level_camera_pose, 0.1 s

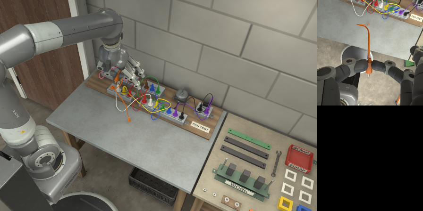R -115 799 808, 6 99 13, 97 -2 -24, 5, tips 0 -16 158, 30 95 177, 0 12 160, -30 96 176. Base. Camera 1289, 5 77 64, 100 -6 0
R471700452506599513597498476005t500500500i500500500m500500500r500500500 B500500500

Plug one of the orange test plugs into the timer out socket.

R457697461505599515597499475000t500508496m500486492
